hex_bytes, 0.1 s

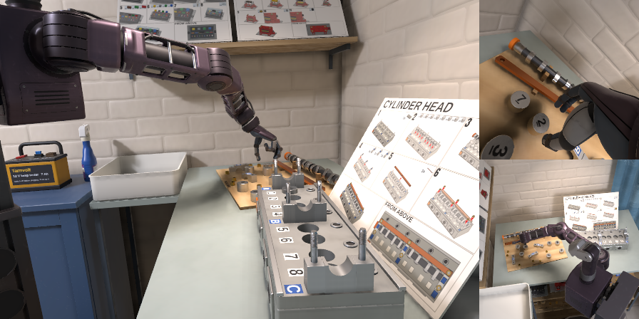R 83 220 1057, -1 100 0, 100 1 8, 45, tips 12 11 105, 20 68 105, 6 68 105, -8 34 55, -18 33 50. Base. Camera 294, -1 21 98, 100 5 0

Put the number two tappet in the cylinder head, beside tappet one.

80E80080480080080070D800800800800800800800800800800800800800800800800800800
